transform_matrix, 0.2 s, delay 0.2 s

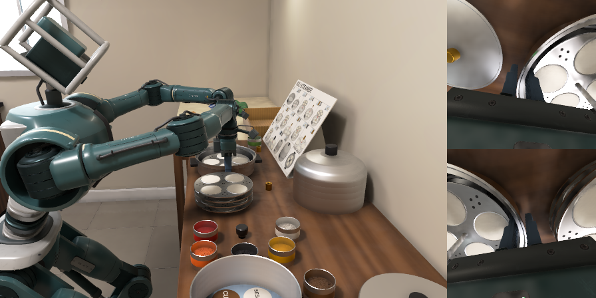R 501 66 857, 0 -2 -100, -13 -99 1, 15. L 527 269 858, 0 1 -100, -13 -99 -1, 15. Base. Camera 293 -973 1315, 17 93 -34, 98 -19 -2
right matrix: 0.992 -0.129 0.002 0.501 -0.129 -0.992 -0.015 0.066 0.004 0.015 -1.000 0.857; gripper: 0.015
left matrix: 0.992 -0.127 0.001 0.527 -0.127 -0.992 0.009 0.269 0.000 -0.009 -1.000 0.858; gripper: 0.015
base: 0.000 0.000 0.000

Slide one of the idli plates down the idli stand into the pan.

right matrix: 0.992 -0.125 0.004 0.499 -0.125 -0.992 -0.004 0.065 0.005 0.003 -1.000 0.855; gripper: 0.016
left matrix: 0.992 -0.129 0.001 0.527 -0.129 -0.992 0.000 0.269 0.001 0.000 -1.000 0.857; gripper: 0.016
